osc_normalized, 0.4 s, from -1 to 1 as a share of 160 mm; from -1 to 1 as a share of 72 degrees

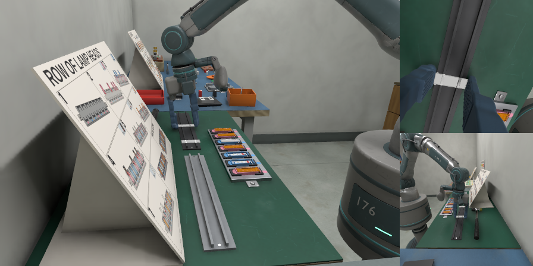R 449 -430 23, -18 5 -98, -95 26 19, 48. Base. Camera 783 357 310, -39 -85 -35, -91 40 2

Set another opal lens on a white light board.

[-0.001, 0.002, 0.062, 0.000, 0.000, 0.000, -0.03, 0.000, 0.000, 0.000]
